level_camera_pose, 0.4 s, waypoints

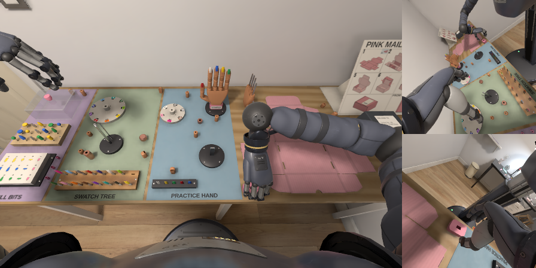R 168 517 168, 0 100 0, 13 0 -99, 52, tips 15 13 124, 21 81 126, 4 81 125, -12 81 122, -28 83 109. L -411 266 318, 0 100 0, -100 0 -9, 96, tips 15 12 123, 21 -106 124, 4 -106 125, -13 -107 122, -28 -104 102. Base. Head 0 56. Camera 590, 0 83 56, 100 0 0
R542629292500600500513500401052t500500500i500500500m500500500r500500500l500500500 L397567329500600500400500491096t500500500i500500500m500500500r500500500l500500500 B500500500 E500500

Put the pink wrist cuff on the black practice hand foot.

R543637292500600500514500401053r500499500
